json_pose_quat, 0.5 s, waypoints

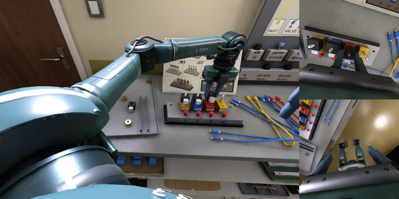R 349 -51 1206, 0 0 -100, 0 -100 0, 110. L 584 187 1017, 0 0 -100, 68 -73 0, 31. Base. Head 46 40. Camera 89 61 1349, 54 55 -64, 72 -70 0
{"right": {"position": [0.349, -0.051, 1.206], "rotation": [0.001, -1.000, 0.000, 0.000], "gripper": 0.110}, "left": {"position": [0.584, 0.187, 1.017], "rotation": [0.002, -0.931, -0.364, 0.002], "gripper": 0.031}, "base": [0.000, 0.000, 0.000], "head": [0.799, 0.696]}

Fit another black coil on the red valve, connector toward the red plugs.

{"left": {"position": [0.584, 0.187, 1.002], "rotation": [0.000, -0.932, -0.362, 0.001], "gripper": 0.046}, "head": [0.797, 0.696]}
